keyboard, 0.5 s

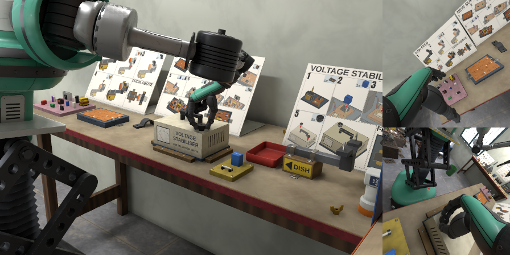R 35 362 1112, 0 100 0, -100 0 9, 18, tips 15 29 124, 23 62 125, 6 62 126, -10 42 56, -22 41 51. L -541 210 1492, 0 100 0, -64 0 -77, 96, tips 15 12 123, 21 -106 124, 4 -106 125, -13 -107 122, -28 -104 102. Base. Camera 1192, 0 32 95, 100 -1 0

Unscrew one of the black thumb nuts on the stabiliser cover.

R> r1 q42 x15
